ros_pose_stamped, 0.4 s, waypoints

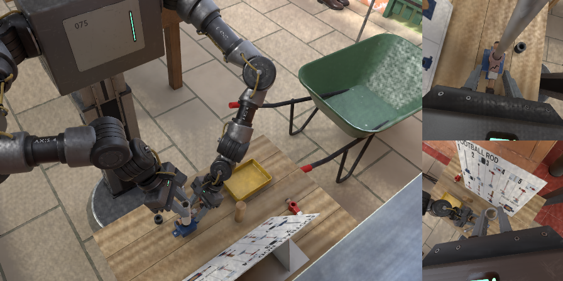R 613 -63 377, 37 38 -85, 71 -70 0, 22. L 499 35 74, 0 -56 -83, -100 -1 0, 46. Base. Camera 996 -277 1169, -51 38 -77, 58 81 2
right_pose: {position: {x: 0.6127, y: -0.0629, z: 0.3765}, orientation: {x: -0.887, y: -0.371, z: -0.255, w: 0.105}}
right_gripper: {position: 0.0224}
left_pose: {position: {x: 0.4991, y: 0.0350, z: 0.0743}, orientation: {x: 0.678, y: -0.675, z: 0.207, w: 0.206}}
left_gripper: {position: 0.0460}
base: {forward: 0.0000, left: 0.0000, turn_left: 0.000}

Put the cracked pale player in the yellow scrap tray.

right_pose: {position: {x: 0.6125, y: -0.0625, z: 0.3767}, orientation: {x: -0.887, y: -0.370, z: -0.255, w: 0.105}}
right_gripper: {position: 0.0000}
left_pose: {position: {x: 0.4990, y: 0.0349, z: 0.0736}, orientation: {x: 0.678, y: -0.675, z: 0.208, w: 0.205}}
left_gripper: {position: 0.0060}
